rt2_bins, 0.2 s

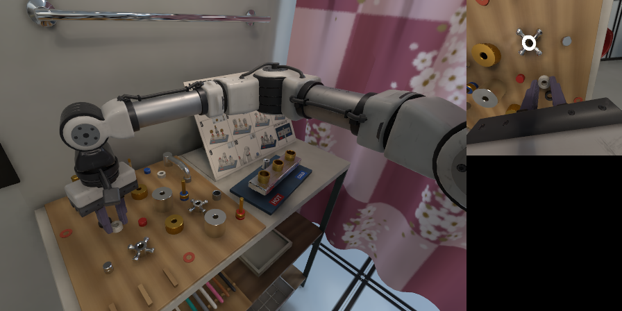R 654 352 51, -1 -1 -100, -30 95 0, 23. Base. Camera 232 351 451, 70 -49 -53, -54 -84 5

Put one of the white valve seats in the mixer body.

0 126 108 150 128 128 130 255 128 128 128
